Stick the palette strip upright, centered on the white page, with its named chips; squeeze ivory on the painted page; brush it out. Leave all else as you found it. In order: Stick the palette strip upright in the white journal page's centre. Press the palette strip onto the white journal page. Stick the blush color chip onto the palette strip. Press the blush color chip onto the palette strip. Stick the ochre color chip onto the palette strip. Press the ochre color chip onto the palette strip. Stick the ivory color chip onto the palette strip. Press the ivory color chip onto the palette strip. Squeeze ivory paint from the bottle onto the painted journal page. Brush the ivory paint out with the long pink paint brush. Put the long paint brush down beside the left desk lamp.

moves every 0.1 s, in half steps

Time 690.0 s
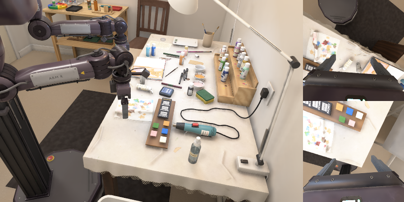C538 R477638408500600500523500403110e392589377 L463645512500600500477500597110e376589488

R498500502 L498502502
B500501497
B501503490
B502506480
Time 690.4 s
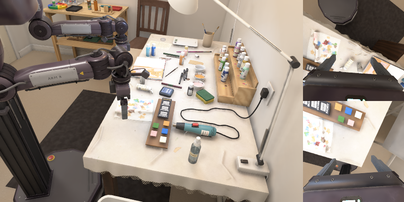C538 R476638406500600500521500402110e392589378 L465645511500600500479500598110e377589489

B503509470
B504513461
B504515452
B505517444
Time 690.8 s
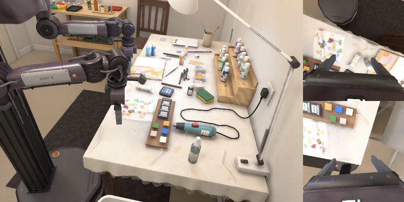C538 R473638399500600500508500400110e386589381 L475646504500600500492500600110e384589493

B506519438
B507521432
B508522427
B508523424
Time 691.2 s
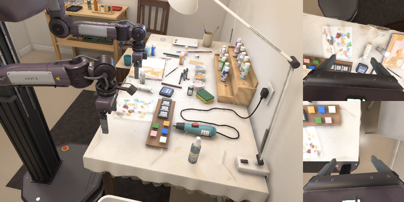C538 R466638387500600500487500401110e377589388 L490645489500600500513500599110e398589498

B508524422
B508524421
B508524422
B508523424
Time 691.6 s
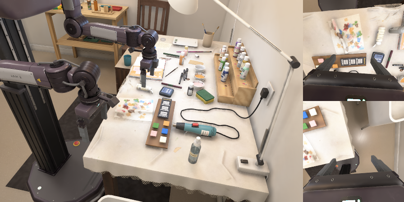C538 R455638376500600500464500407110e368589398 L503646469500600500536500593110e415589500

B508524425
B507523430
B506520437
B505516443
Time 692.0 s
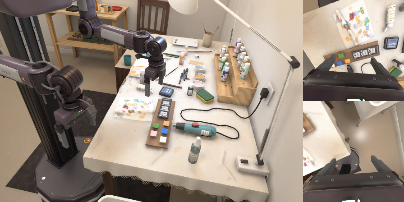C538 R443638369500600500445500417110e362589410 L509645450500600500555500583110e429589499

B505514450
B504512459
B503510468
B502507478
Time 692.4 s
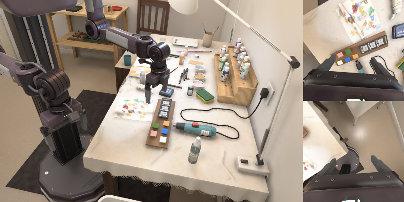C538 R436638366500600501435500424110e360589417 L511646439500600501565500576110e439589497

B502504487
hold
hold
hold
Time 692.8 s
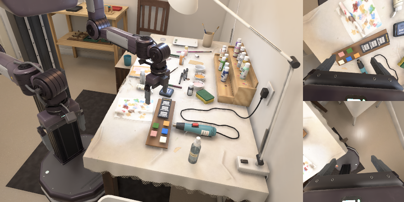C538 R435638366500600500434500425110e360589418 L511645437500600500566500575110e440589496

hold
hold
R499502504 L499504504
R499514504e514514498 L499514504e512514494
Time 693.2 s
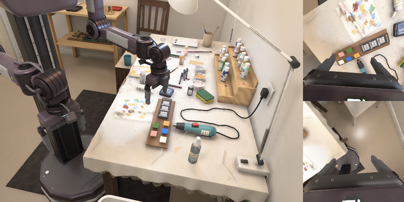C538 R435638366500600500434500425110e360589418 L511646437500600500566500575110e440589496

R500532503e514532498 L500532503e513532495
R500546503e513542495 L499546502e515542493
R500552503e511544495 L499552502e512542494
R499550502e511542495 L500550503e512540494
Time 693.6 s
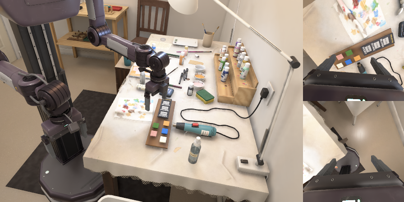C538 R435649366500600500434500425110e360597418 L511656437500600500566500575110e440597496

R498542503e512540496 L499544504e512540494
R499538504e514540498 L499538502e512540494
R500534503e514542498 L499534502e512540494
R500522503e514536498 L500524503e512534494
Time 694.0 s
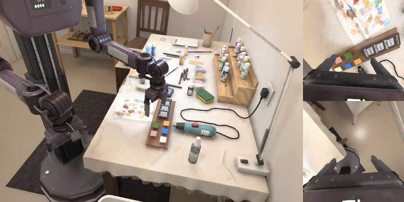C538 R435657366500600500434500425110e360606418 L511664437500600500566500575110e440606496

hold
hold
hold
hold
hold
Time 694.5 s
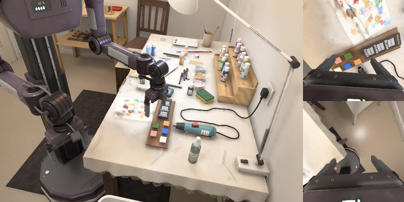C538 R435657366500600500434500425110e360608418 L511664437500600500566500575110e440608496

R499502502 E506499
E524495
E553489
E586483
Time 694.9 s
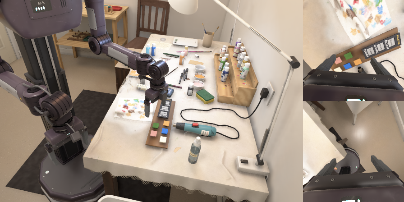C538 R435657366500600500434500425110e360608418 L511664437500600500566500575110e440608496

E615477
E636472
E647470
E647470
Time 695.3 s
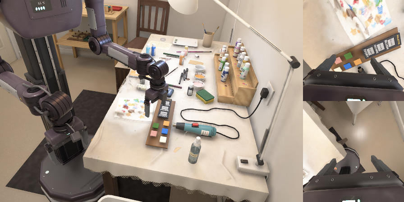C538 R435657366500600500434500425110e360608418 L511664437500600500566500575110e440608496

E636472
E615477
E585483
E550490
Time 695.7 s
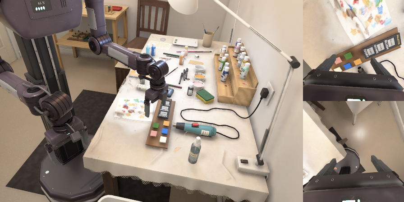C538 R435657366500600500434500425110e360608418 L511664437500600500566500575110e440608496

hold
hold
hold
hold
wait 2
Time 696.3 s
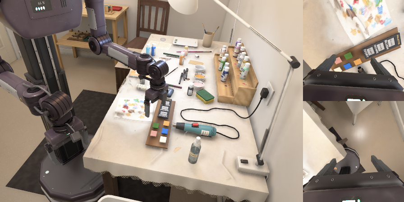C538 R435657366500600500434500425110e360608418 L511664437500600500566500575110e440608496

L487498500500494500500
L472496496500488500500
L452494492500482500500
L436490489500474500500
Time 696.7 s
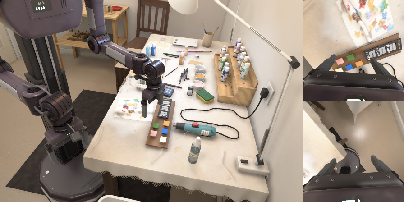C538 R435657366500600500434500425110e360608418 L506663436500600501559499581110e438608498

L427488486500470500500
L423488485498468499500
L423488485498466501500
L425488486499468502500
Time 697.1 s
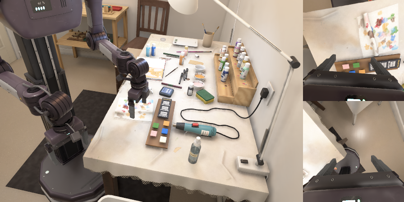C538 R435657366500600500434500425110e360608418 L489660432500600500538500593110e434607506

L437490487500474500500
L450492491500478500500
L464494495499484502500
L476498497499490502500
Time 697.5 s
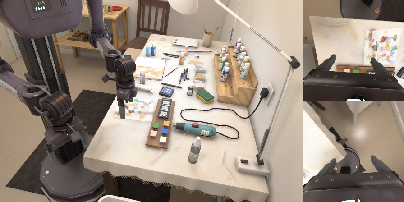C538 R435657366500600500434500425110e360608418 L477658429500600500521500598110e436607511

L489500501
hold
hold
L499502502
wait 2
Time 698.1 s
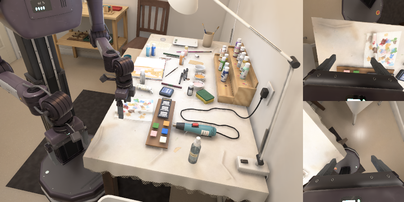C538 R435657366500600500434500425110e360608418 L476658429500600500519500598110e436607511

L499502504
hold
hold
L501502504
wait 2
L501502502
L509504498499506496500
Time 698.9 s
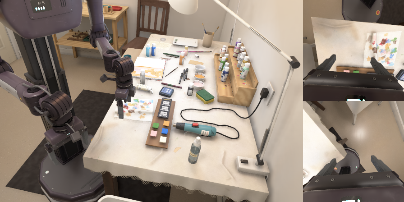C538 R435657366500600500434500425110e360608418 L476658429500600500520500598110e436607511

L525504493498514487500
L541506487498522480500
L556506479497532476500
L567504472495542469500
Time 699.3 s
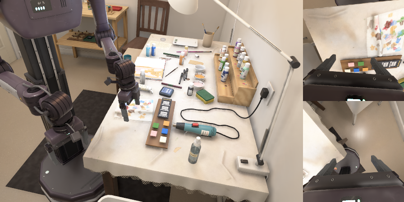C538 R435657366500600500434500425110e360608418 L487659425516599497539497592110e443606512

L572504468495550467500e568492502
L573506466495558467500
L572506468497564468500e585480503
L566510474500566473500e591472502
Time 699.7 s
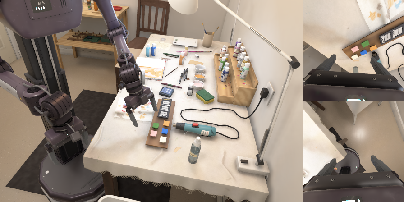C538 R435657366500600500434500425110e360608418 L502660417535592483574484566110e459603515

L559516491504568478500e589466504
L553522510508568486500e584460506
L548524533514564494500e580454505
L543524559518558503500e573450507
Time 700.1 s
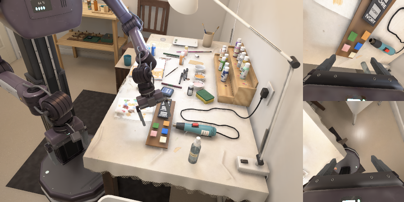C538 R435657366500600500434500425110e360608418 L514664420532591473594473521110e478593520

L540522583522550509500e565448507
L538518603525540514500e556448507
L535508613526532518500e548450506
L530498616525522520500e541456504
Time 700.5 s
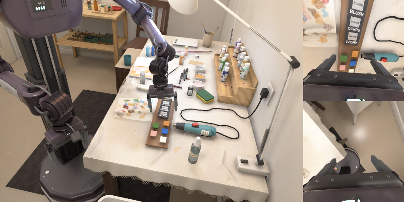C538 R435657366500600500434500425110e360608418 L522667442515598484598484488110e490580525

L523490609525514520500e533462502
L517486597522510517500e526468497
L512486579517506513500e520476496
L508488557512502510500e514486494
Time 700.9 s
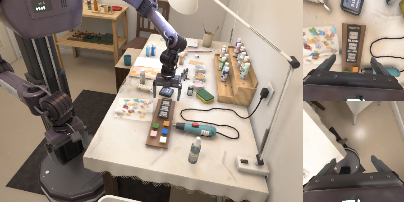C538 R435657366500600500434500425110e360608418 L526663462502600498598498480110e495571529

L502494534507500506500
hold
L501502504
hold
hold
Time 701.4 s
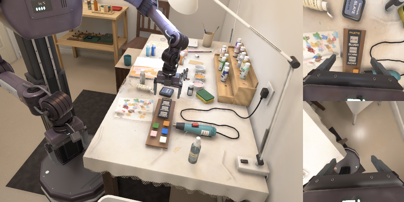C538 R435657366500600500434500425110e360608418 L526663464500600500598500480110e496570530

L499518504498500501468
L498534506
L496548505498500501500
L499552504496500501500
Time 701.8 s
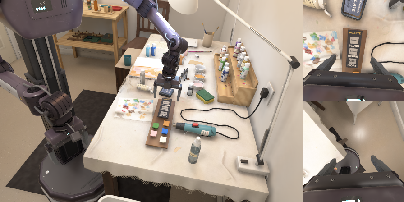C538 R435657366500600500434500425110e360608418 L526669465499600499598501480104e495572529

L499544504
L499530504
L499516502
hold
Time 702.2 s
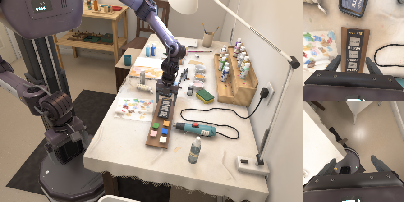C538 R435657366500600500434500425110e360608418 L526676465499600497598501480078e494574527

hold
hold
L501512504
L500524506
L498530506
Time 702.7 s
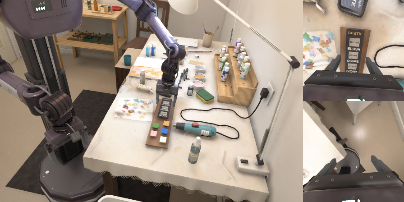C538 R435657366500600500434500425110e360608418 L526678465499600497598500480078e494575527

L499528504
L499524504501500498500
L499520504
hold
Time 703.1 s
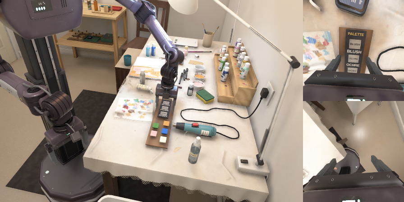C538 R435657366500600500434500425110e360608418 L526683465500600498598500480078e493577525

hold
hold
L499502504500500500472
hold
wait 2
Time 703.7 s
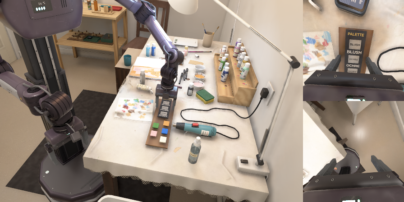C538 R435657366500600500434500425110e360608418 L526683465500600498598500480076e493578525

L501502502
hold
hold
L499502502
L499492502
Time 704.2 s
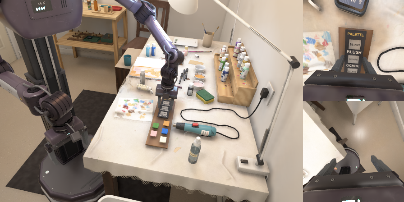C538 R435657366500600500434500425110e360608418 L526683465500600498598500480056e493578525

L499476504
L498454514500502500500
L495432532499508502500
L492426554499516502500
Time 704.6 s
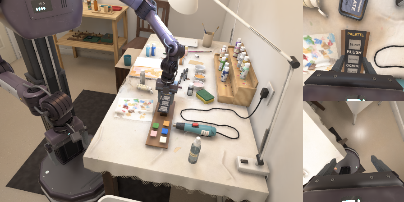C538 R435657366500600500434500425110e360608418 L526673468500600498597500477056e494572531

L490436576500524500500
L487450592500530500500
L486462600500532500500
L488474603500534500500
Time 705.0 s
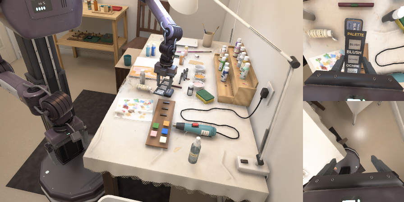C538 R435657366500600500434500425110e360608418 L523661487500600498590500457056e493553546

L487482607502534501500
L485488606500534500500
L485492606500534500500
L484496608500534500500
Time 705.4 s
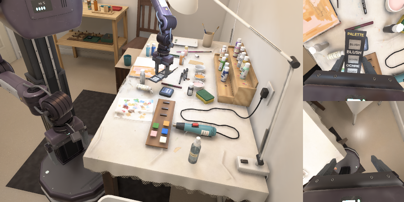C538 R435657366500600500434500425110e360608418 L520657509499600499576500435056e491532552

L486498609500534500500
L486500609500536500500
L486502609500536500500
L486504609500534500500
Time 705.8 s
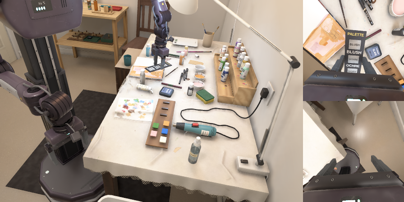C538 R435657366500600500434500425110e360608418 L517656533499600500555500417056e490519551

L486504609500534500500
L486506609500534500500
L484508608501534498500
L485510606501534498500
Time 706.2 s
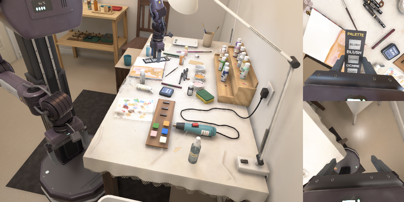C538 R435657366500600500434500425110e360608418 L514657556499600500532500405056e490517550

L487514607500534500500
L487520607500534500500
L487524607501534498500
L486534602501534498500
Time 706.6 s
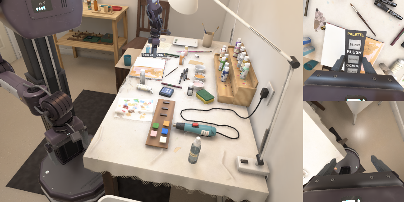C538 R435657366500600500434500425110e360608418 L511660579500600500506500400056e490524551

L488546597500532500500
L489556578500524500500
L495564553501514498500
L498560529501508498500
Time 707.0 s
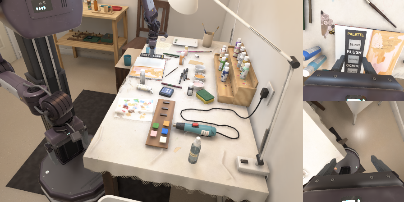C538 R435657366500600500434500425110e360608418 L508672596500600500487500401056e486542555

L501544511
L503526505
hold
hold
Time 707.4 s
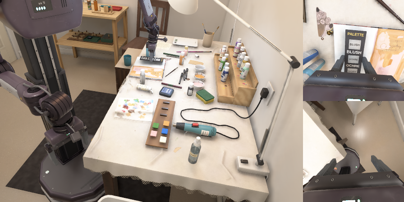C538 R435657366500600500434500425110e360608418 L508678597500600500485500401056e484549555

hold
hold
L494516505
L489528507
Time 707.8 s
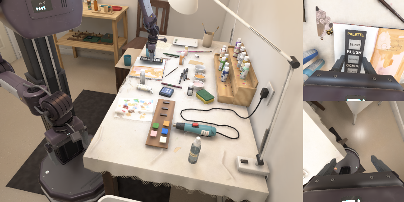C538 R435657366500600500434500425110e360608418 L507679597500600500485500401056e484549555

L489530507
L493526508
L494522507
L497520503500500500511
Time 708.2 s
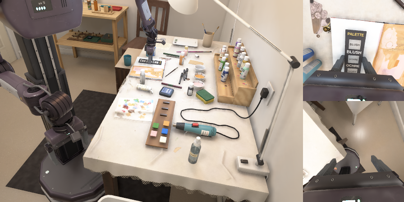C538 R435657366500600500434500425110e360608418 L505684597500600500485500401056e482555555

L501514504
hold
hold
hold
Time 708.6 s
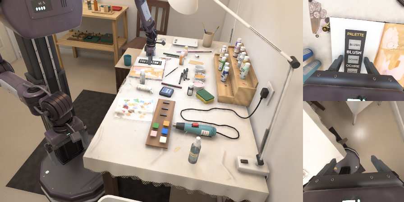C538 R435657366500600500434500425110e360608418 L505684597500600500485500401067e481557555

hold
L501504502
L504494501
L506486493
L512490474
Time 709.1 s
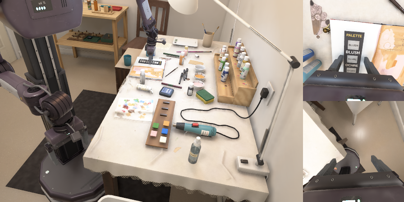C538 R435657366500600500434500425110e360608418 L506682596500600500485500401067e483553555

L515498458
L516502461
L512506474
L506512487
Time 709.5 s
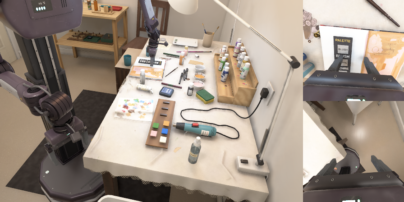C538 R435657366500600500434500425110e360608418 L509682588500600500485500401067e485549554

L503516497
L502518501
L499518502
hold
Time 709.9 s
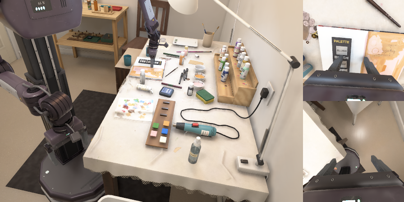C538 R434657365500600501434500425110e360608418 L510684587500600501485501401067e485550554

hold
hold
hold
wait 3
L499508502
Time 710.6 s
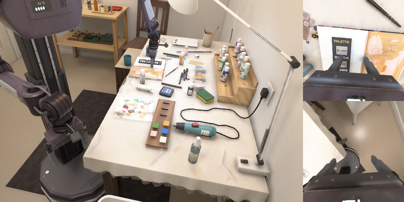C538 R435657366500600500434500425110e360608418 L510684587500600502485502401067e485551554

L498500501
L498488493
L499476481
L500470452
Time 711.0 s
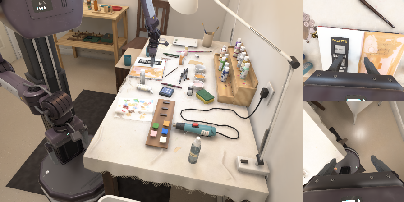C538 R435657366500600500434500425110e360608418 L510680584500600501485501401067e486545554

L500472423498500499479
L501478406
L501486400
L498492401499502502500
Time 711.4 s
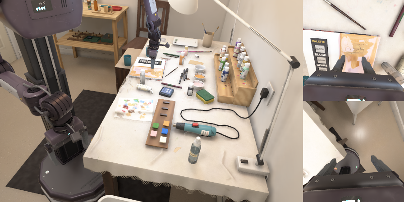C538 R435657366500600500434500425110e360608418 L510675562500600500485500401046e489534553

L498494401
L500496398
L502498398
L502500398498502499500
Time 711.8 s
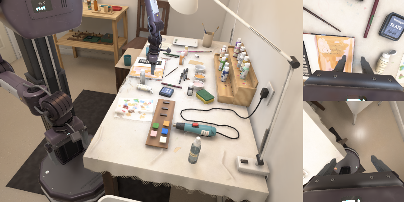C538 R435657366500600500434500425110e360608418 L510673539500600500484500401046e490532553

L500500398
L499502399
L499502399
L500502398
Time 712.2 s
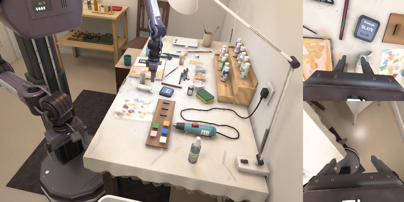C538 R435657366500600500434500425110e360608418 L510673516500600500483500401046e490538552

L500502398
L499504399
L500504398499502502500e514568467
L502502398
